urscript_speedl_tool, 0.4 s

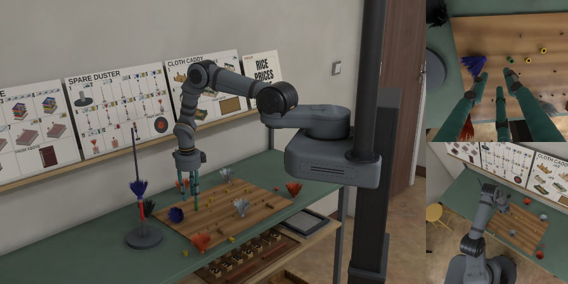R -122 784 1505, 1 100 7, 16 -7 98, 40. Base. Camera 888, -1 35 94, 100 4 0

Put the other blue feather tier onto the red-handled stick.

speedl(in_tool([0.057, 0.007, 0.030, 0.00, -0.02, 0.34]), a=5)
rq_move(176)
set_base([0.000, 0.000, 0.000])
